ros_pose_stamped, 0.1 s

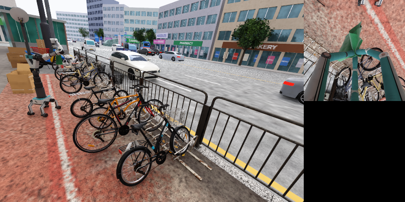R 403 -250 1353, 22 0 -98, 45 89 10, 3, tips 0 -3 199, 8 6 199, -8 7 200. Base. Camera -2542 -2675 1707, 92 4 -39, 8 -99 9
pose: {position: {x: 0.4030, y: -0.2505, z: 1.3531}, orientation: {x: 0.235, y: 0.966, z: 0.026, w: 0.107}}
gripper: {position: 0.0030}
thumb: {thumb_x: 0.0000, thumb_y: -0.0033, thumb_z: 0.1995}
index: {index_x: 0.0083, index_y: 0.0061, index_z: 0.1995}
middle: {middle_x: -0.0076, middle_y: 0.0069, middle_z: 0.1997}
base: {forward: 0.0000, left: 0.0000, turn_left: 0.000}

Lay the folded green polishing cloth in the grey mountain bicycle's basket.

pose: {position: {x: 0.4031, y: -0.2500, z: 1.3533}, orientation: {x: 0.235, y: 0.966, z: 0.025, w: 0.107}}
gripper: {position: 0.0116}
thumb: {thumb_x: 0.0000, thumb_y: 0.0126, thumb_z: 0.1931}
index: {index_x: -0.0104, index_y: -0.0054, index_z: 0.1909}
middle: {middle_x: 0.0105, middle_y: -0.0064, middle_z: 0.1910}
base: {forward: 0.0180, left: 0.0004, turn_left: -0.014}
